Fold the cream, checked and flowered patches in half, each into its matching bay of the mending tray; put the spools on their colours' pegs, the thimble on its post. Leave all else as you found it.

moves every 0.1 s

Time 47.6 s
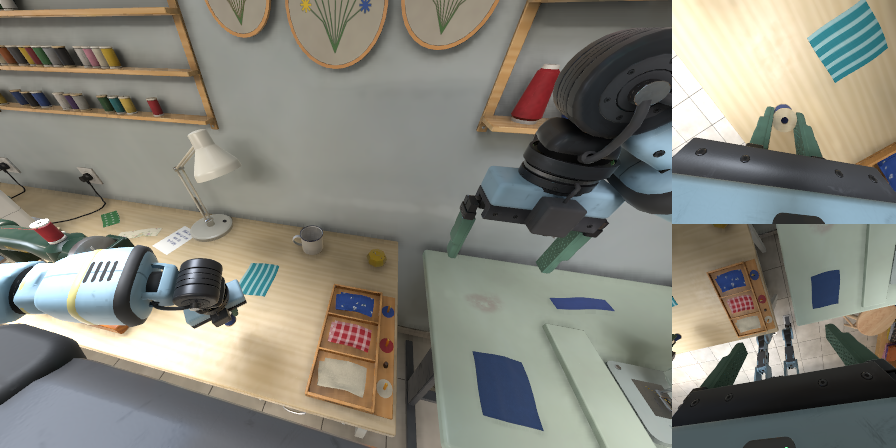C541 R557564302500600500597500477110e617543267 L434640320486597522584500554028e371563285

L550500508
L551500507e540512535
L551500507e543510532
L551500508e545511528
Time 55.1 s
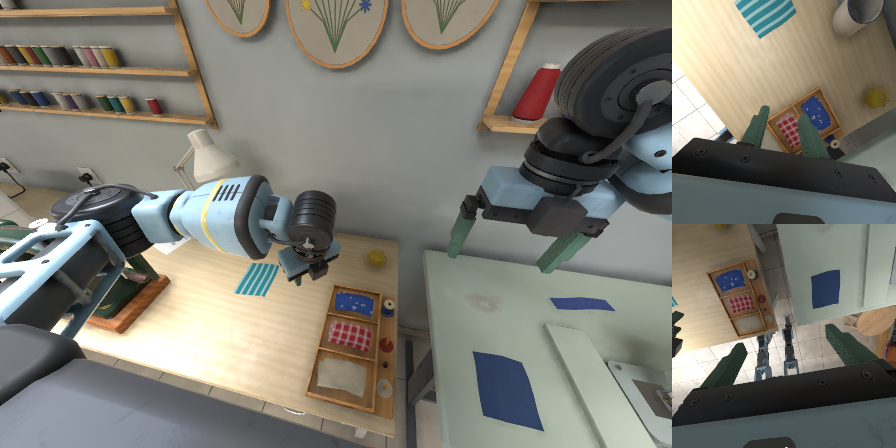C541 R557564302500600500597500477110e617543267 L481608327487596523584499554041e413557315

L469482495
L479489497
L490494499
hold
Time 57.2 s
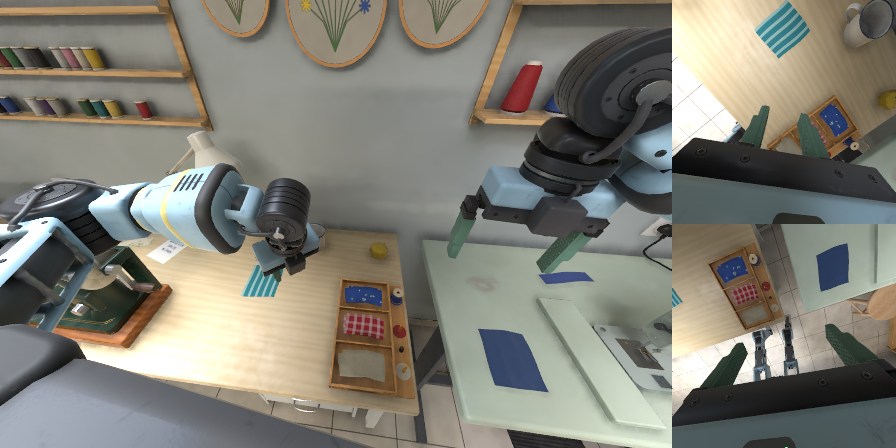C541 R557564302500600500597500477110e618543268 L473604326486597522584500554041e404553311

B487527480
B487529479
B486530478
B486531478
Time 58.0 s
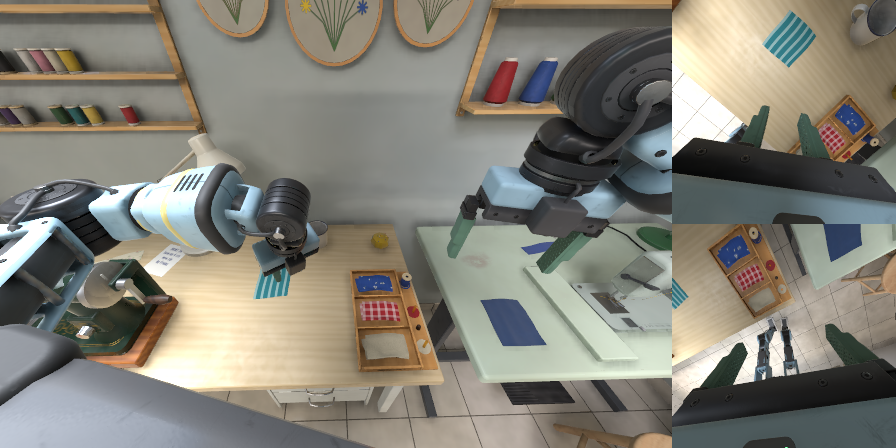C541 R557564302500600500597500477110e618543269 L473603326486597522584500554041e405553311

B483537474
B483538473
B482539472
B482539471
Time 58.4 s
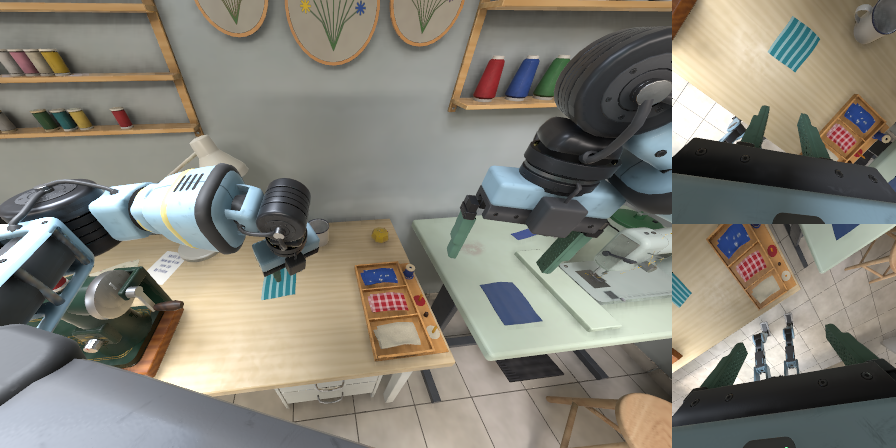C541 R557564302500600500597500477110e618543269 L473604326486597522584500554041e405553311

B482540471
B482540471
B482540471
B482540471
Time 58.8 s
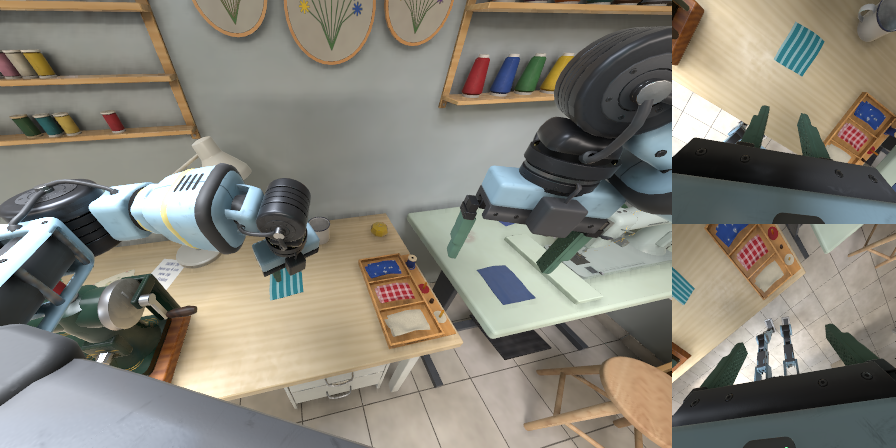C541 R557564302500600500597500477110e618543269 L473604326486597522584500554041e405553311

B482541471
B481541471
B481540471
B482540471
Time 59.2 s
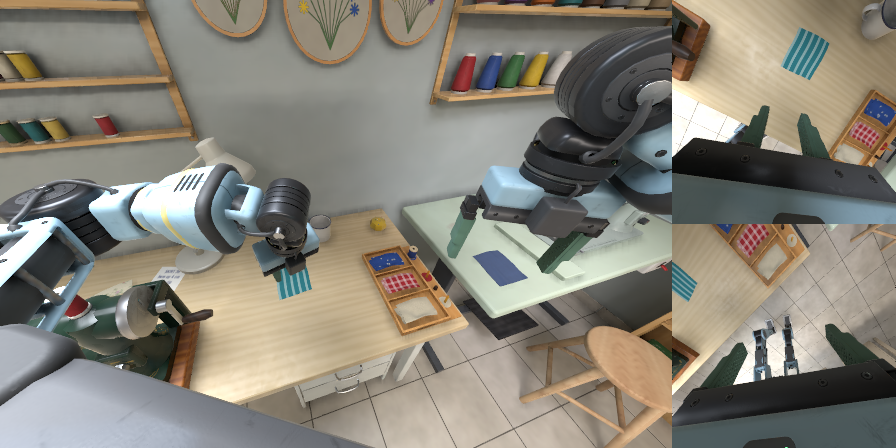C541 R557564302500600500597500477110e619543269 L473604326486597522584500554041e405553311

B482540471
B482539472
B483538473
B483538473
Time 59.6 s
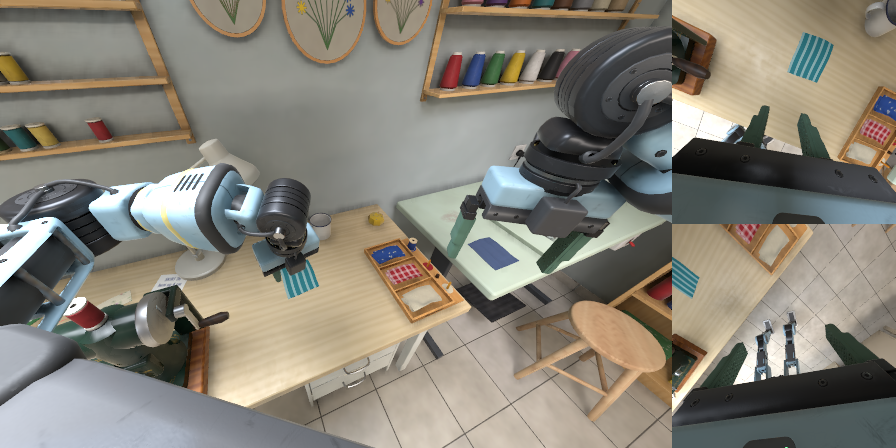C541 R557564302500600500597500477110e618543269 L473603326486597522584500554041e405553311

B483538473
B484537473
B484536474
B484534475
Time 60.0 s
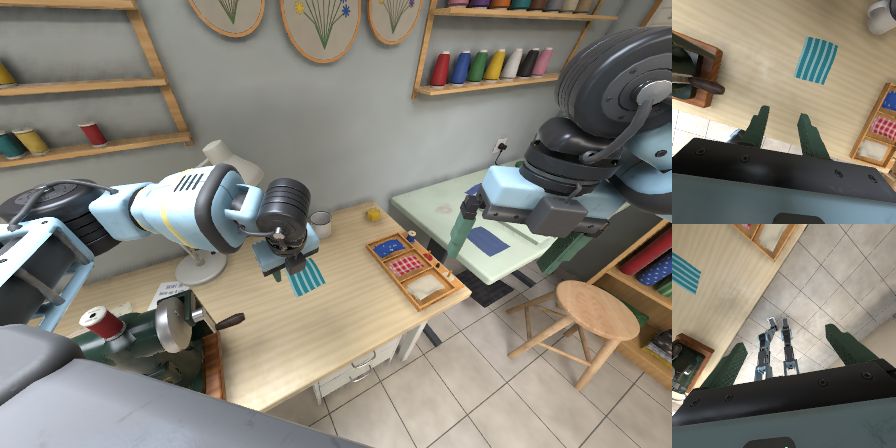C541 R557564302500600500597500477110e618543268 L473604326486597522584500554041e405553311

B484533476
B485532477
B486531478
B487529479
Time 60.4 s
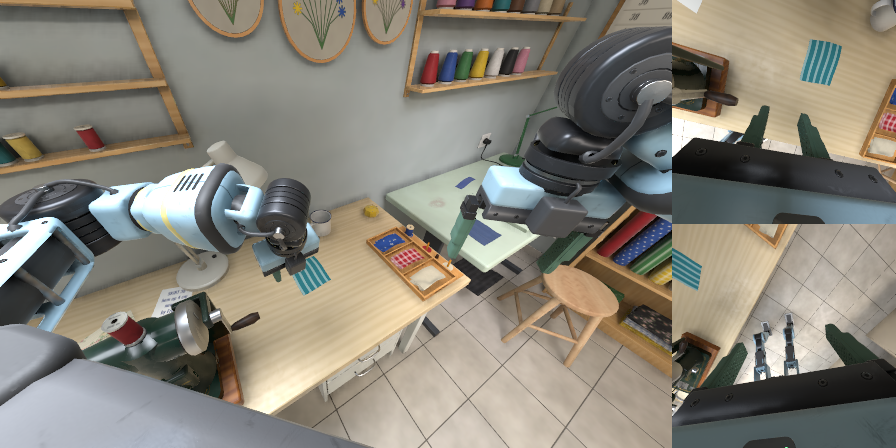C541 R557564302500600500597500477110e618543268 L473604326486597522584500554041e405553311

B487527480
B488526481
B489525482
B490523484
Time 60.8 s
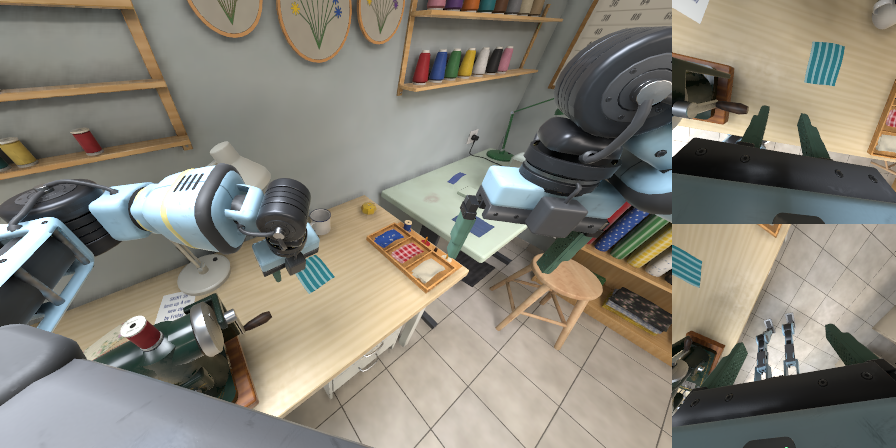C541 R557564302500600500597500477110e618543268 L473603326486597522584500554041e404553312

B490521485
B491519486
B492517487
B492516489
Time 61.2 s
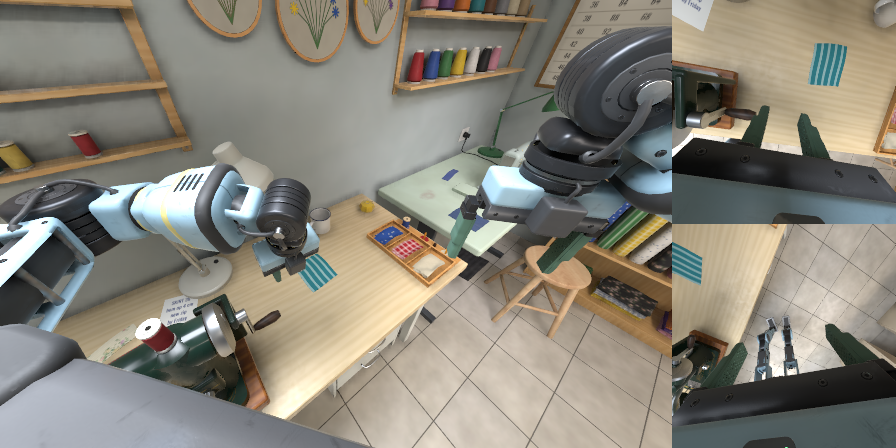C541 R557564302500600500597500477110e617543268 L473603326486597522584500554041e404553312

B493514490
B495511491
B496509493
B496508495
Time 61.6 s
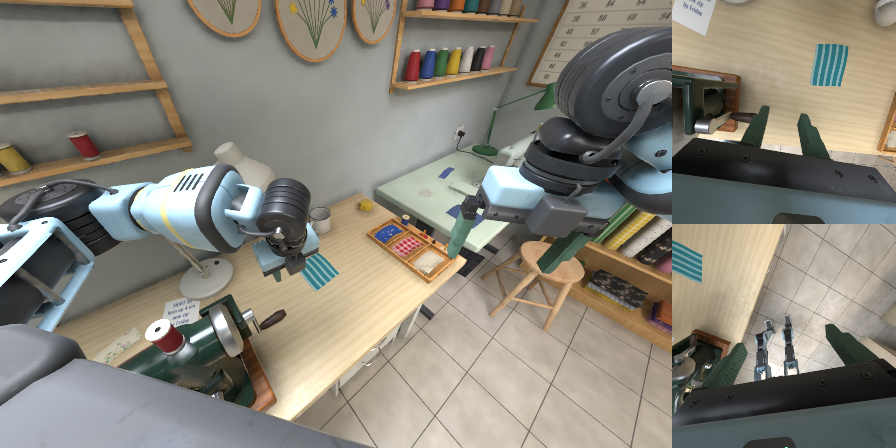C541 R557564302500600500597500477110e617543267 L473604326486597522584500554041e404553312

B497506496
B498503497
hold
hold
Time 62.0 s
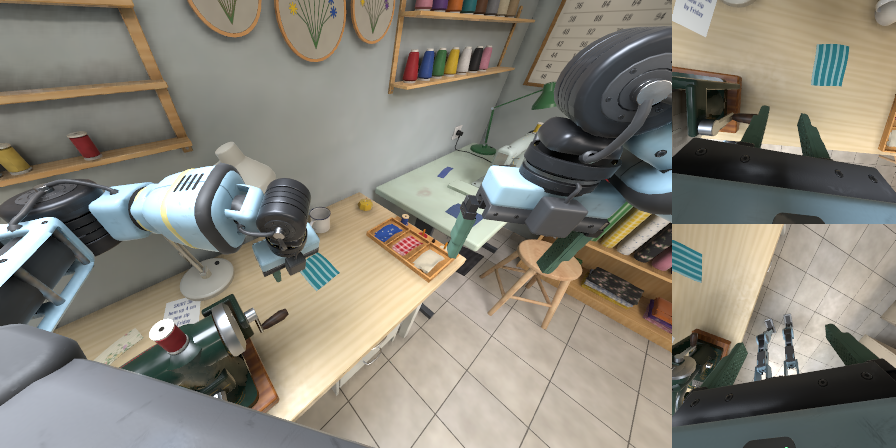C541 R557564302500600500597500477110e617543267 L473604326486597522584500554041e403553312

hold
hold
hold
L491496499499500499500
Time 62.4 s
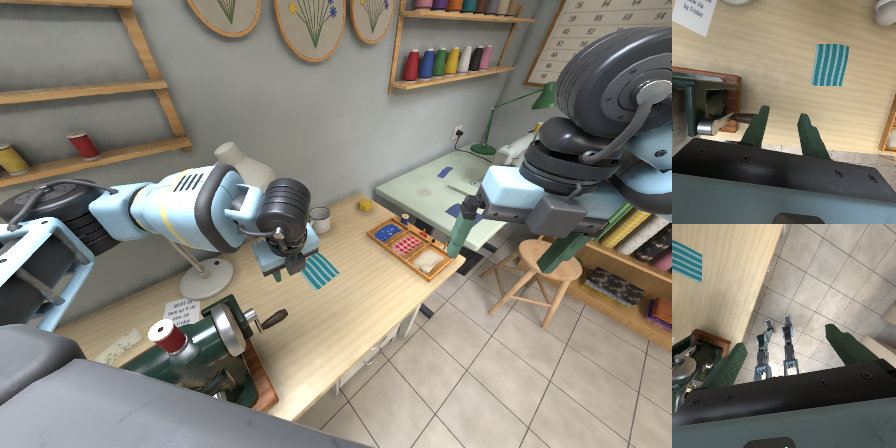C541 R557564302500600500597500477110e617543267 L473603326486597522584500554041e404553312

L481492499498500498500
L470488498496500498500
L461485497495500497500
L456483496494500496500
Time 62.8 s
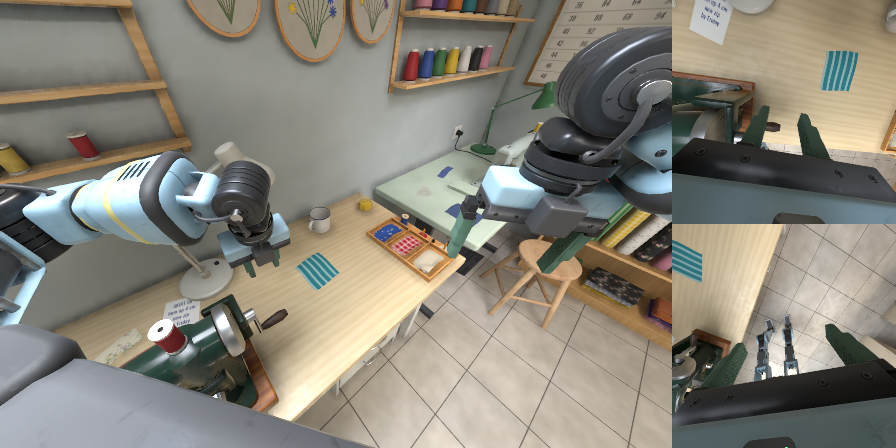C541 R557564302500600500597500477110e617543267 L459598325490598516584499554041e390551305

L454482496494500496500
L453481497494500496500
L453482497493500497500
L453485495494500497500
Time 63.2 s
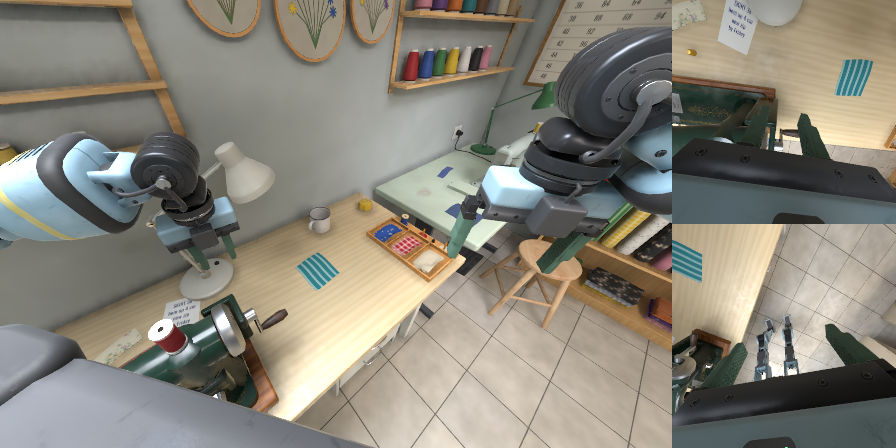C541 R557564302500600500597500477110e617543267 L438590323496600507584500554041e373549289

L453488493495500497503
L451495489495499497500
L452504485496500498506
L455513482497500499500
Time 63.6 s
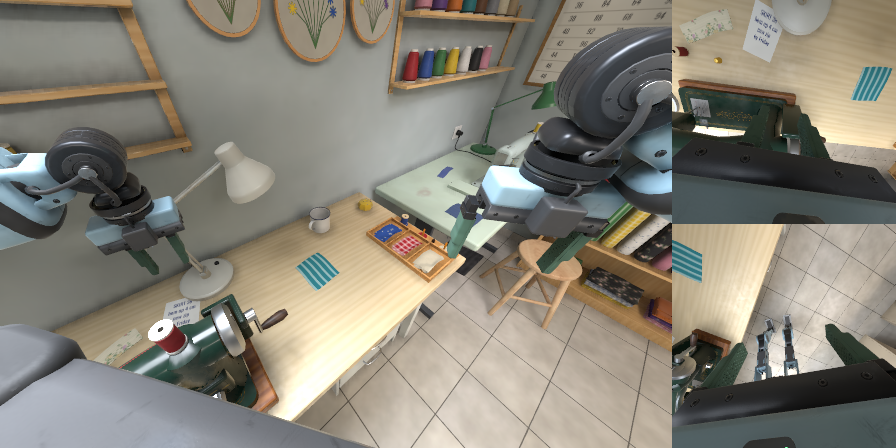C541 R557564302500600500597500477110e617543267 L417589318501600501584499554041e360548270

L459521480499500500509
L461526479
L464528478500500501503
L465529478e493499457
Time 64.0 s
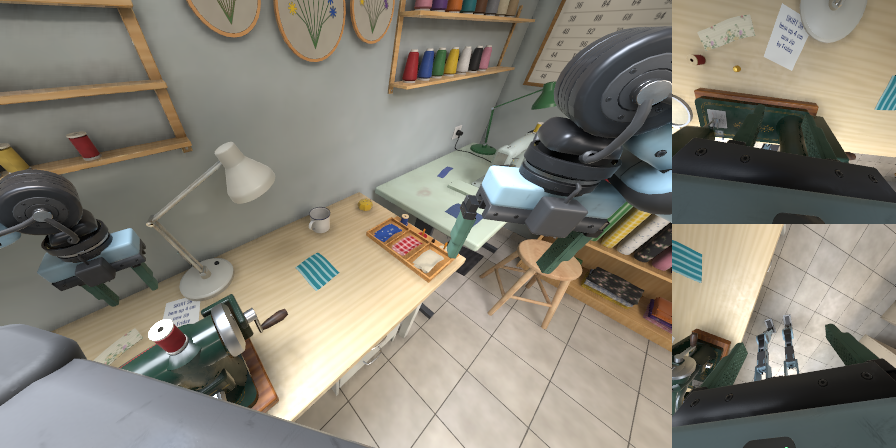C541 R557564302500600500597500477110e617543267 L400601309500600500584500554053e354547249

L465530477e496499459
L464529478499500499500e498497461
L463528478498500499503
L463529478497500499500
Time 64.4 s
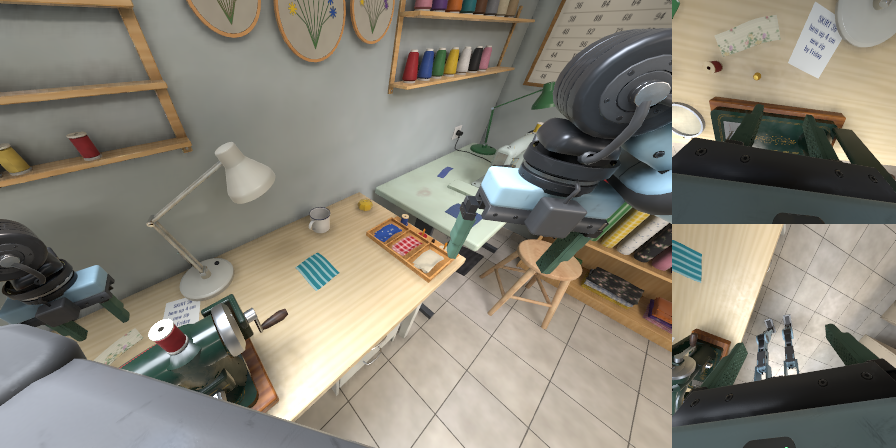C541 R557564302500600500597500477110e617543267 L384614299502600498584500554056e353545232

L463527480496500498500
L462528480495500497500
L462528480495500496500e501500488
L462527480494500497500e501502493
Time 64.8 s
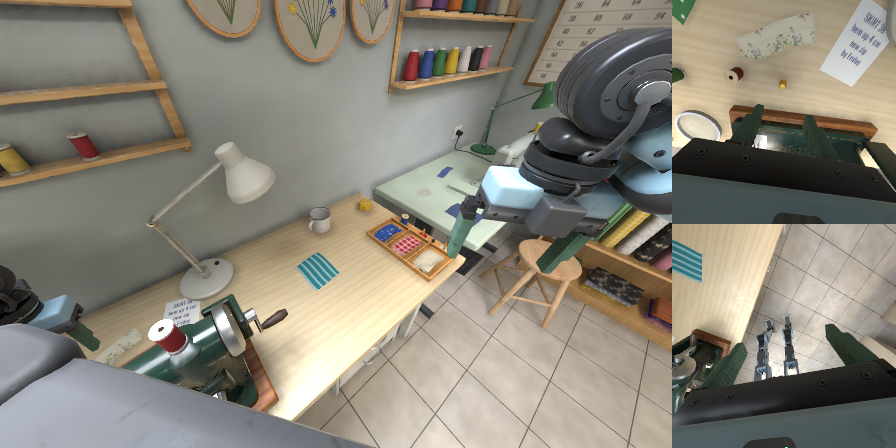C541 R557564302500600500597500477110e617543267 L367626291507599491584499554056e353544224

L462527480494500497500e500502499
L462527480494500496500e499502503
L463525481494500496500e499503507
L467528481494500497500
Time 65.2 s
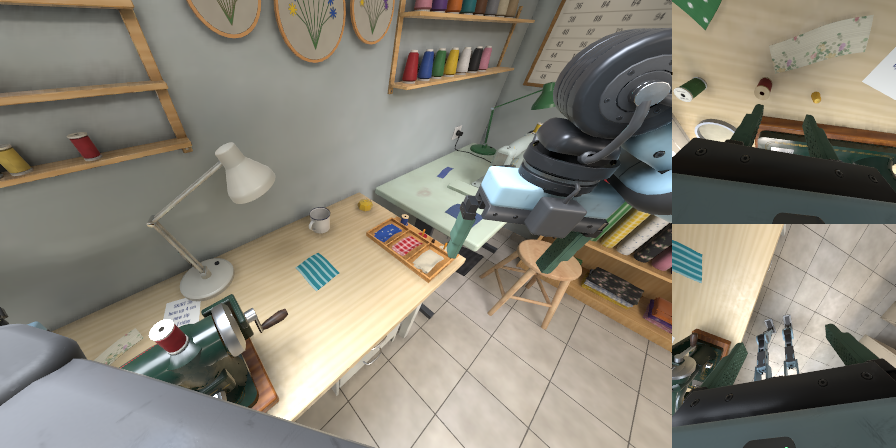C541 R557564302500600500597500477110e617543267 L351638282513597481584500554056e353545226

L473527485496500498500
L485523489498500499500
L497519493
L501511497
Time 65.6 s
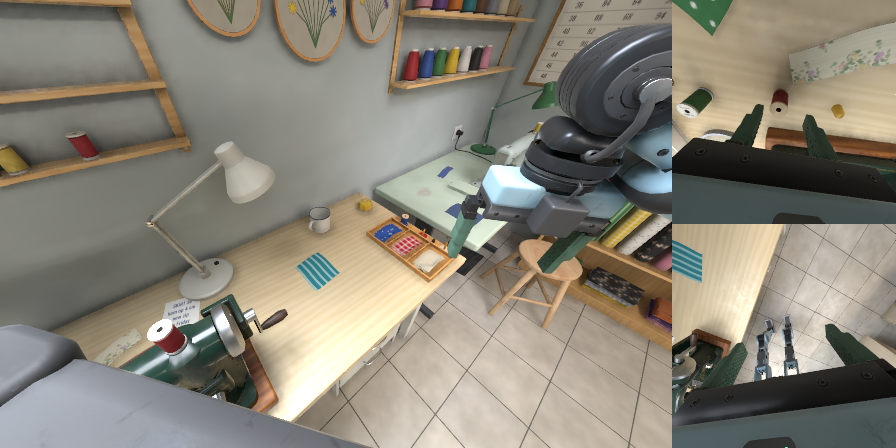C541 R557563301500600500597500477110e617543267 L345648278514597478584500554056e353546230

hold
hold
hold
L500506496
L500512492500500500494
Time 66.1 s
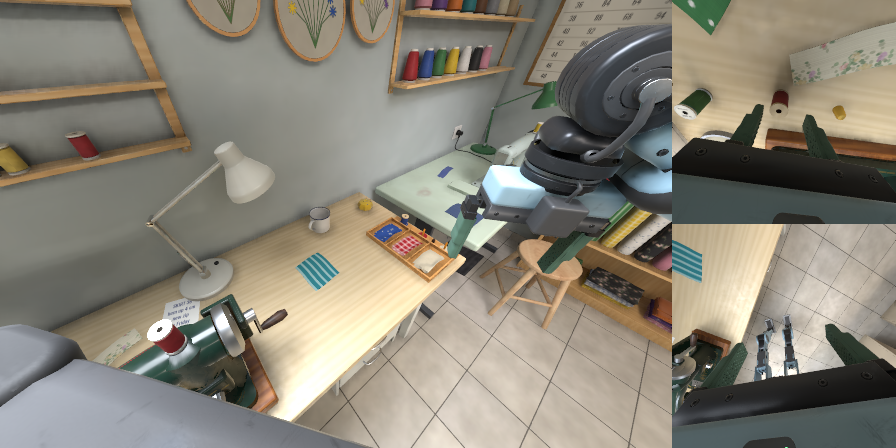C541 R557563301500600500597500477110e617543267 L345649277514597478584500554056e353547231

L501516492
L502518494
L502517495500500500496
L502514497e500505504
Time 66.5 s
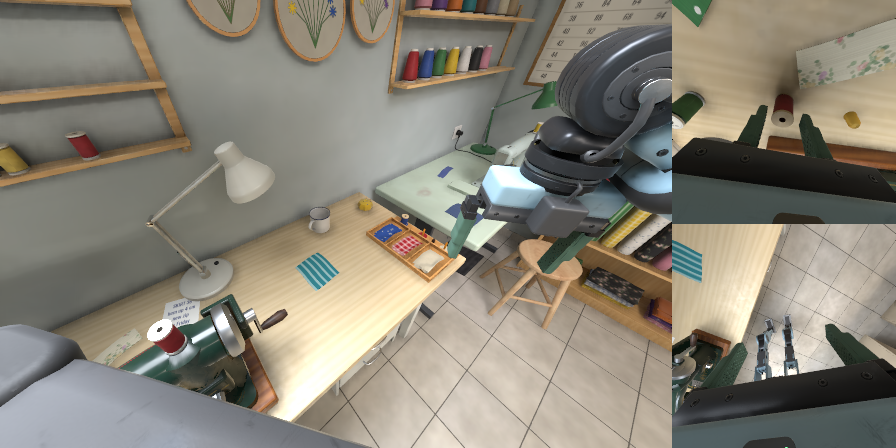C541 R557563301500600500597500477110e617543267 L346656274514597478584500554046e353548233

L502508498
hold
L500500500
hold
hold
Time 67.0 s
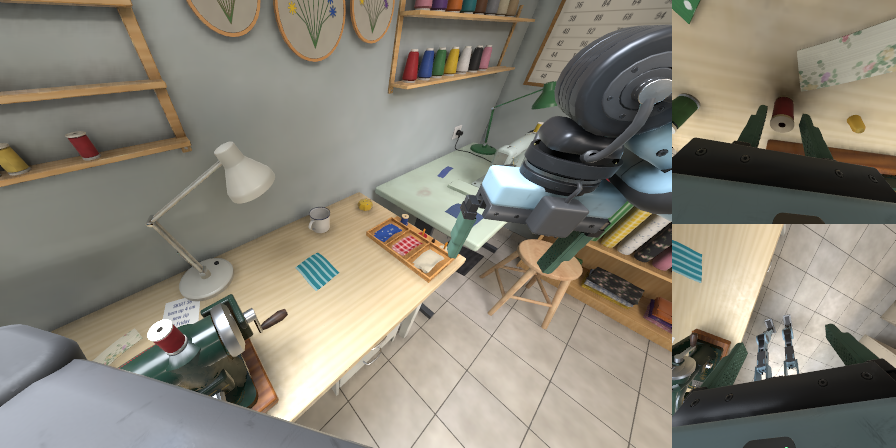C541 R557563301500600500597500477110e617543267 L346658273514597478584500554046e353549234

hold
L500500500500500500495
hold
L500500500500500500495
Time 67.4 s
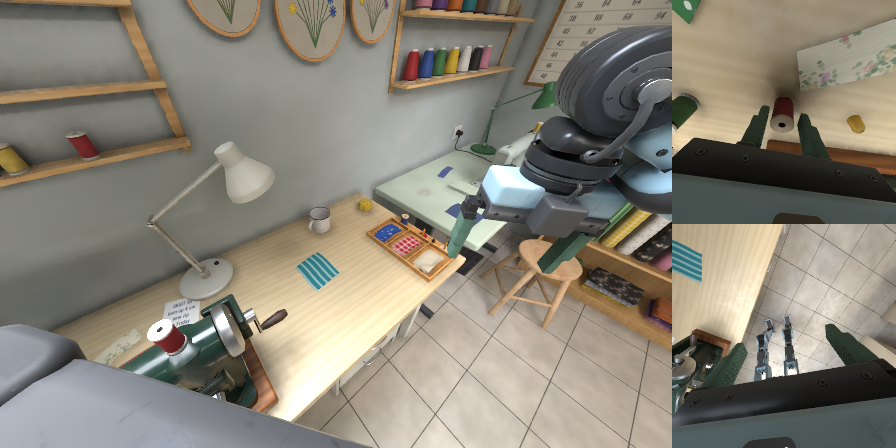C541 R557563301500600500597500477110e617543267 L346658273514597478584500554036e353549234

hold
L500500500500500500495
hold
L500500500500500500495
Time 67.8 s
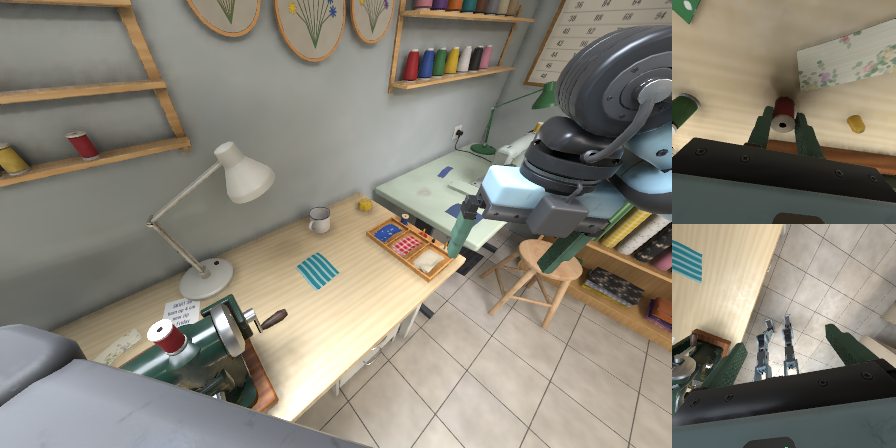C541 R557563301500600500597500477110e617543267 L346658273514597478584500554028e353549234

hold
L500500500500500500495
hold
L500500500500500500495
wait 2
L499490502
L500480506
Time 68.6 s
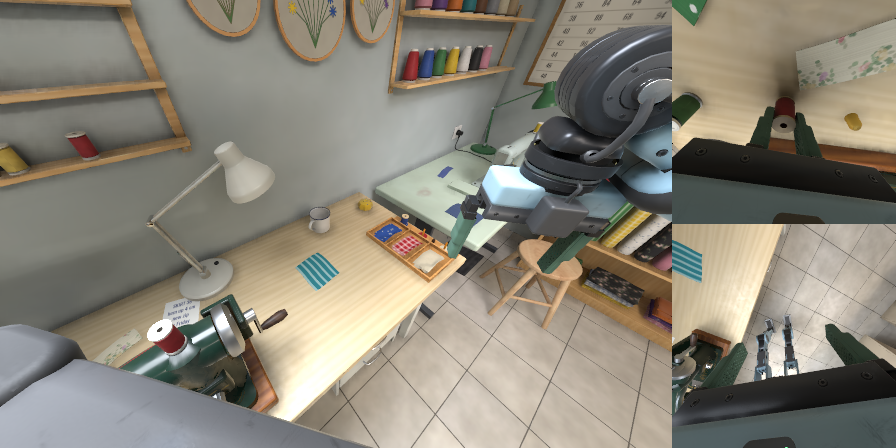C541 R557563301500600500597500477110e617543267 L346655274514597479584500554028e353548233

L511475513
L523474521
L532476526e500499503
L538478528e500502507
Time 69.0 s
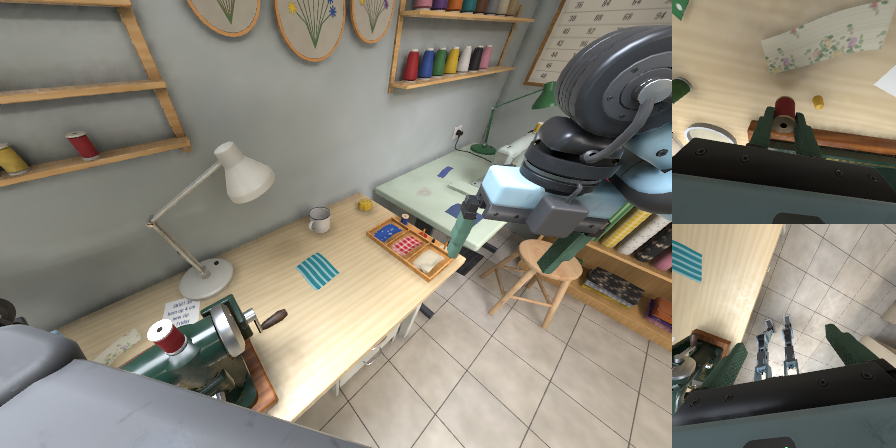C541 R557563301500600500597500477110e617543267 L357644283514597478584500554028e353546231

L540480528e500503513
L541480528e500503516
L542481527e500504519
L543482526
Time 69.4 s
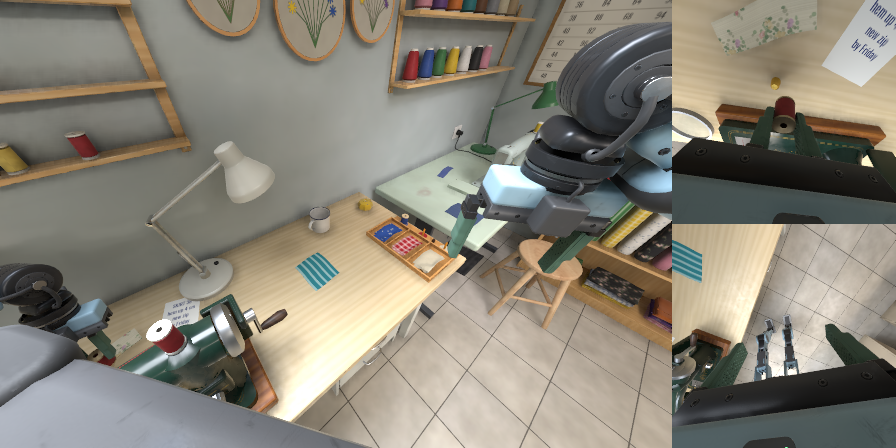C541 R557563301500600500597500477110e617543267 L375636295514597478584500554028e353548238

L543483526
L544483525
L544482525
L544483525
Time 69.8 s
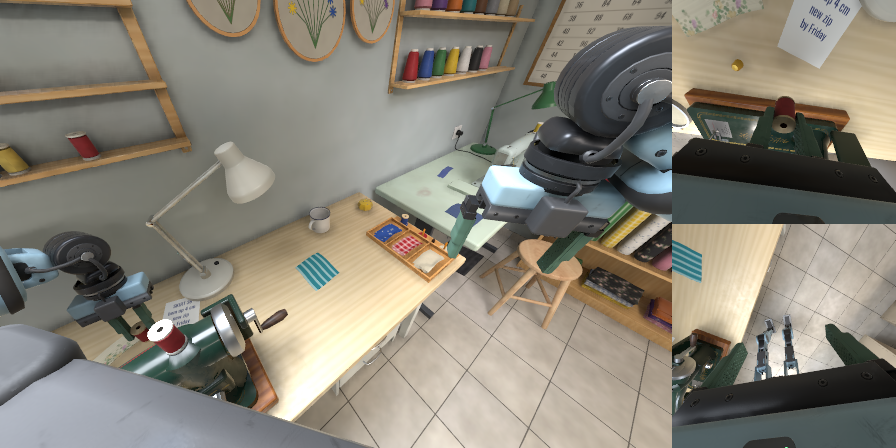C541 R557564302500600500597500477110e617543267 L395628306514597478584500554028e354550251

L544483525
L544483525
L544483524
L544482523
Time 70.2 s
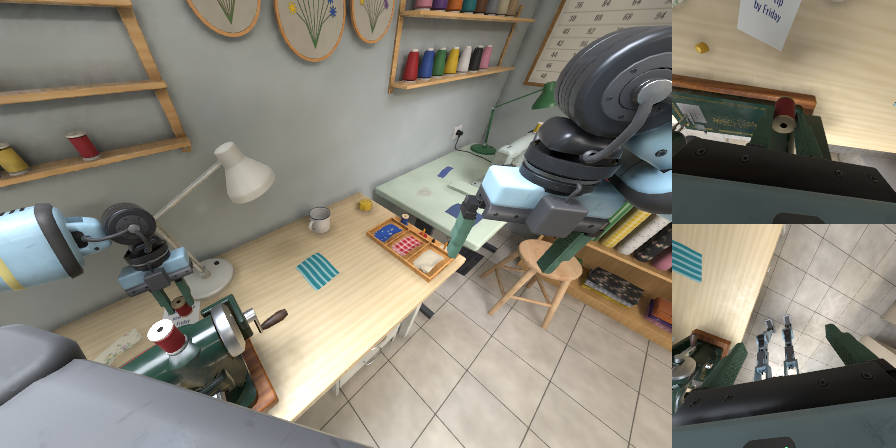C541 R557564302500600500597500477110e617543267 L414620317514596478584500554028e359552267

L545481522e518498537
L545481520e521495537
L545480518
L545481516
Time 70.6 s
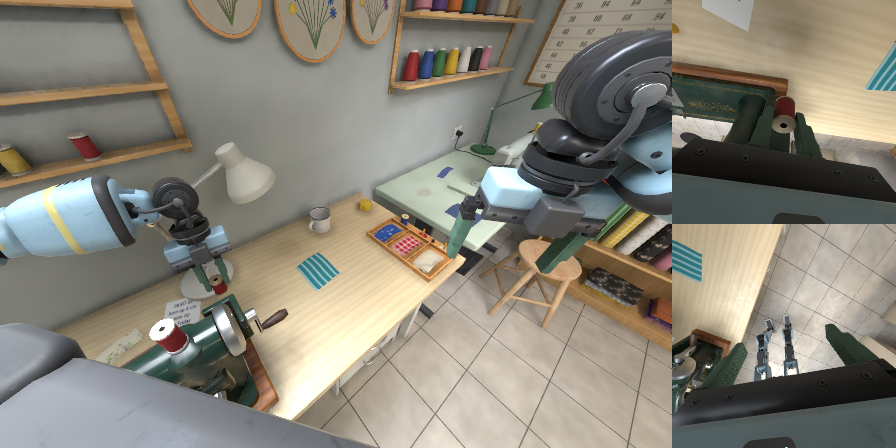C541 R557564302500600500597500477110e617543267 L434612325514596478584500554028e368551284

L544480516
L540481514
L532485510
L522490507
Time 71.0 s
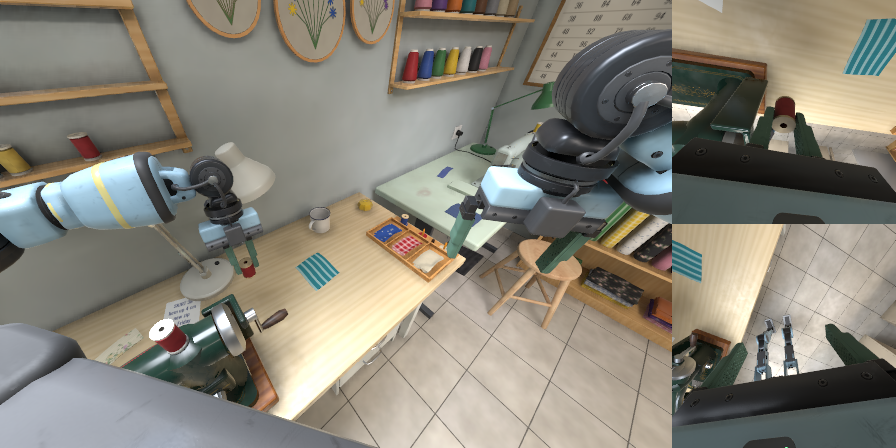C541 R557564302500600500597500477110e617543267 L450605331514596478584501554028e379550296

L511495503
hold
hold
hold
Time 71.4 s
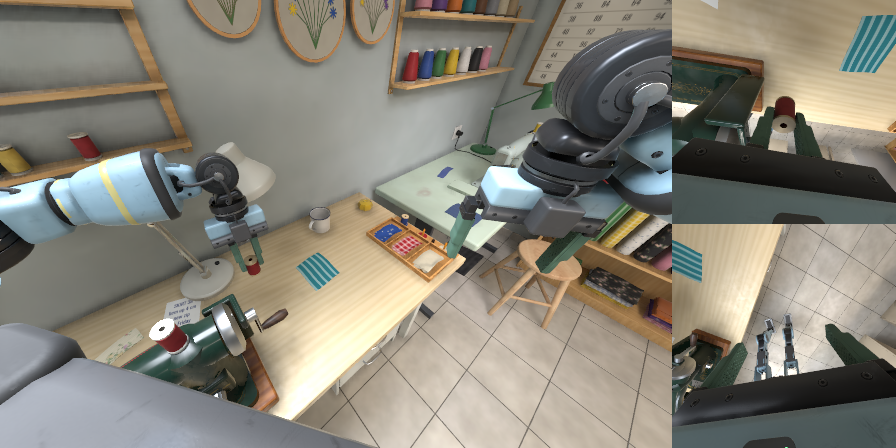C541 R557564302500600500597500477110e617543267 L452604331514596478584500554028e381549298

B502498500
B506494501
B511490502
B515487502
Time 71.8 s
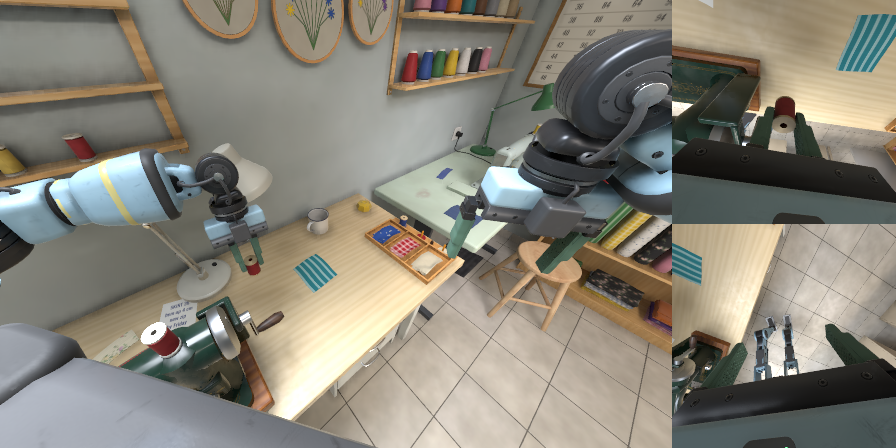C541 R557564302500600500597500477110e616543266 L452604331514596478584500554028e381549298

B519483503
L500500501 B523479504
B526476504
B529474504
